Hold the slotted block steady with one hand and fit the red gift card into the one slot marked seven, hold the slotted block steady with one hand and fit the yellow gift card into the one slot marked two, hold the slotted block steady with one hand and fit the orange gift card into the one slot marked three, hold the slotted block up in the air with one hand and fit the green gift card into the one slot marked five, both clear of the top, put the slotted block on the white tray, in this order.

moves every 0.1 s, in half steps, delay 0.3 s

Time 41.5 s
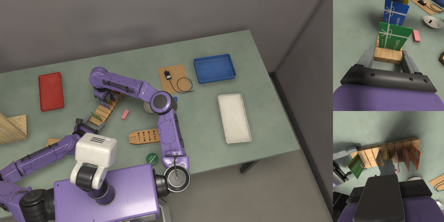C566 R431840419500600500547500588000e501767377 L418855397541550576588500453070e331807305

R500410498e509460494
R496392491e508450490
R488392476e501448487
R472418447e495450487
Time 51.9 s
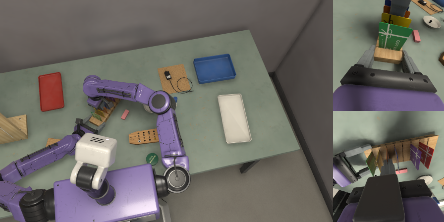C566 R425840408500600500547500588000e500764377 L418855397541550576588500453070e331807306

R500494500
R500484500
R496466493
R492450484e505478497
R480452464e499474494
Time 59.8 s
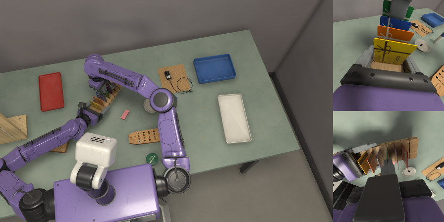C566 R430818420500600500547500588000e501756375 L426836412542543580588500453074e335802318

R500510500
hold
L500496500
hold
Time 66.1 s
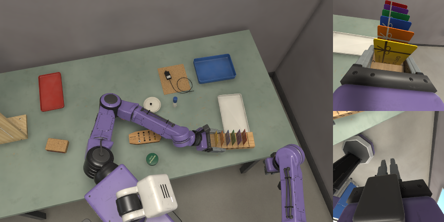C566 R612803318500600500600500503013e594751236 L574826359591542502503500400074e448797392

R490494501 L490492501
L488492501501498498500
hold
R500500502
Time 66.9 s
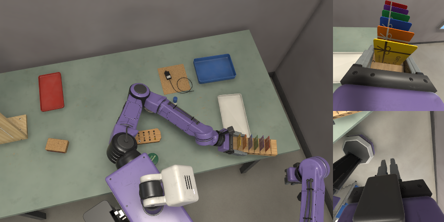C566 R628803309500600500600500491013e601751230 L594825354590542493492500400074e474797403

hold
hold
L500498502500496498500
L500498506500492498500
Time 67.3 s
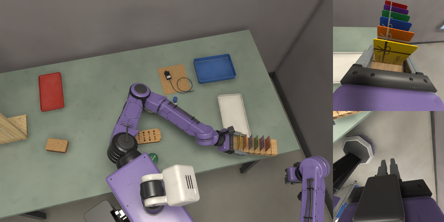C566 R628803310500600500600500491013e601751230 L595825354590542493492500400074e474797403

L499496513500486498500
L501496520500482500500
L503496526500474498500
L504496532500468498500
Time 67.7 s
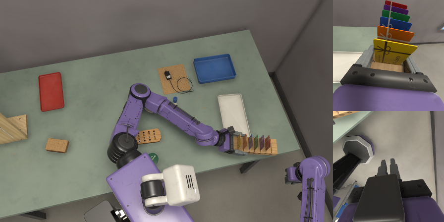C566 R628803310500600500600500491013e601751230 L595825355590542495494500400074e474798402

L503496534500464498500
L503496536500462500500
L503496536500460500500
L501496535501460498500
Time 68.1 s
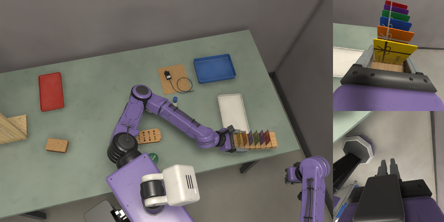C566 R628803310500600500600500491013e601751230 L595825359590542508509500400074e476799401

L501496535501460498500
L501496535500460498500
L501496535500460500500
L500496533500460500500
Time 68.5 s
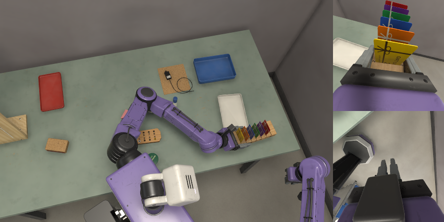C566 R628803310500600500600500491013e601751230 L596825366585543530533500406074e481800400

L498496533502460500500e546498480
L498496533501460498500
L498496532501460498500
L498494532500460498500
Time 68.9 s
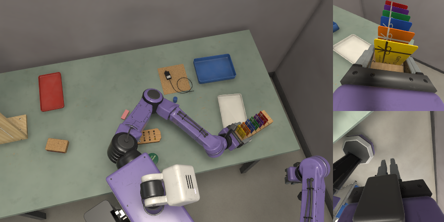C566 R628803310500600500600500491013e601751230 L596825373575543550556500417074e489800397

L496496532500458500500
L496496532500458500500
L496496532502460500500
L497494530502460500500
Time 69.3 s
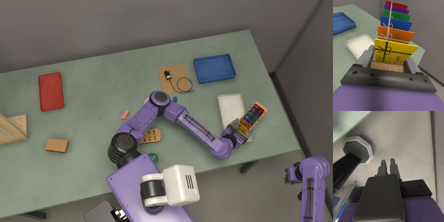C566 R628803310500600500600500491013e601751230 L596825379560543567575499433074e497799394

L495496530502460500500
L495496530500460500500
L495496530500460500500
L495496530500460500500
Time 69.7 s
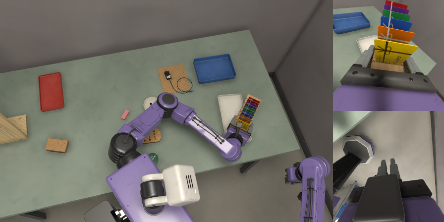C566 R628803310500600500600500491013e601751230 L595824385541543580589499455074e505795390

L495496528502462500500
L495498528502462500500
L497514528502462500500
L496534526502464500500
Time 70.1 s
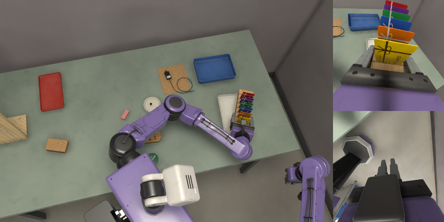C566 R628803310500600500600500491013e601751230 L594824390519544588598500479074e512790384

L499564519502474500500
L498584509
L499588502500496500500e500564467
L498576499
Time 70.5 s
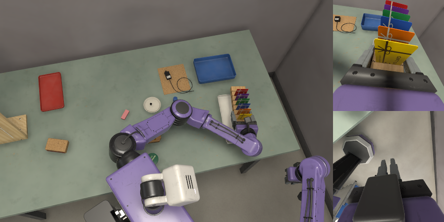C566 R628803310500600500600500491013e601751230 L594827396497543590600500504074e519789377

L498556499
L500538498
L500520498
hold
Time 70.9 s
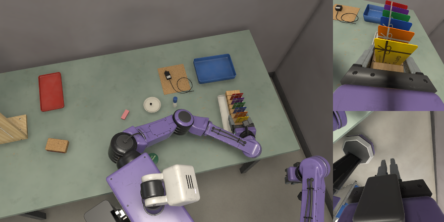C566 R628803310500600500600500491013e601751230 L594843397491544590599500510074e520801370

hold
hold
L500502500
L500506500
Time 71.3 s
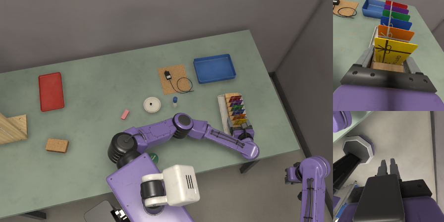C566 R628803310500600500600500491013e601751230 L594847397491544590600500510074e520802369

L500514500502500501500
L500518500
L500520500
L500518500502500500500
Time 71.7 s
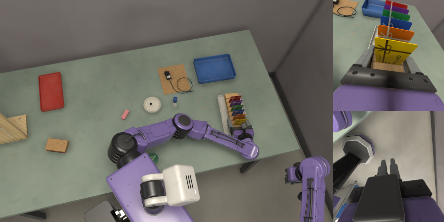C566 R628803310500600500600500491013e601751230 L594848397491544590600500510074e520803369

L500516498
L500514498
L500510498
L500506500
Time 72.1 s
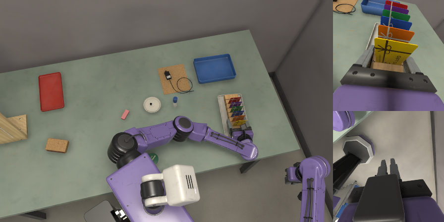C566 R628803310500600500600500491013e601751230 L594852397491543590600500510074e520805366

L500504500
hold
hold
hold
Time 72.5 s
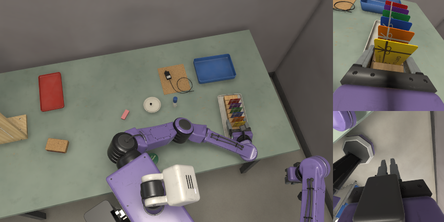C566 R628803310500600500600500491013e601751230 L594854397491543590600500510074e520806365

L500500500500500500510
L500500500500500500508
hold
hold
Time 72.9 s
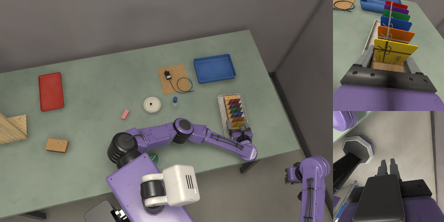C566 R628803310500600500600500491013e601751230 L594854397491543590600500510074e520806364

hold
hold
L498498499
L499488494
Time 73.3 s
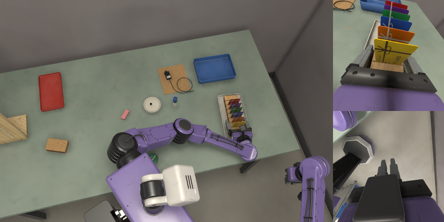C566 R628803310500600500600500491013e601751230 L594854397491543590600500510082e520806364

L499474490
L495448489498500499500
L486424493494500500500
L474406503487500499500
L466398513485498500500
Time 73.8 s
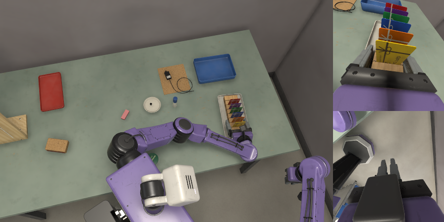C566 R628803310500600500600500491013e601751230 L594852396491543590600500509082e520805365

L461394518484498500500e470432569
L463396518485498500500e470430559
L467406517485498500500e468430552
L473420515489498499500e473428540
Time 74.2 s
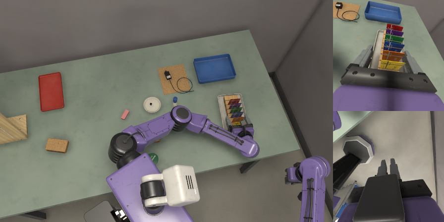C566 R628803310500600500600500491013e601751230 L590837396492548587600500509082e517795377

L480442511492498500500e482444525
L487460507494498500500e486462516
L492480502e492478508
hold
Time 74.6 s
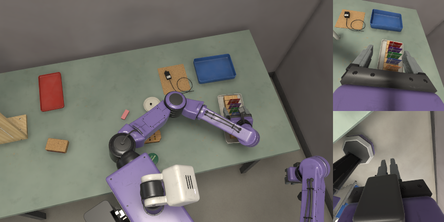C566 R628803310500600500600500491013e601751230 L584819399493556582600500509082e511780388

hold
hold
hold
hold
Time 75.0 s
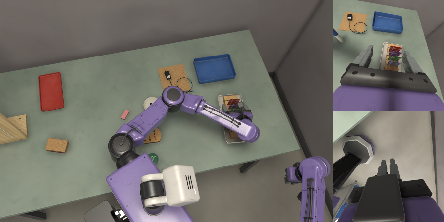C566 R628803310500600500600500491013e601751230 L583815400492558581600500510082e510778389

hold
hold
hold
hold
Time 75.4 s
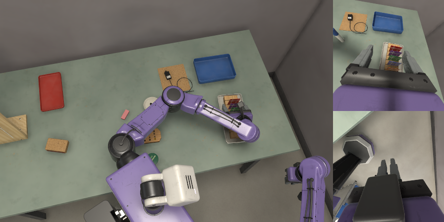C566 R628803310500600500600500491013e601751230 L583815400492558581600500510082e510778389

hold
hold
hold
hold
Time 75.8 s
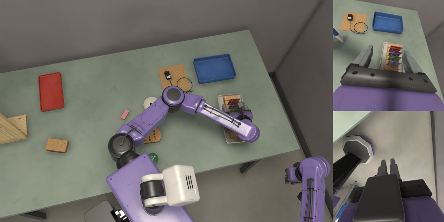C566 R628803310500600500600500491013e601751230 L583815400492558581600500510082e510778389

done
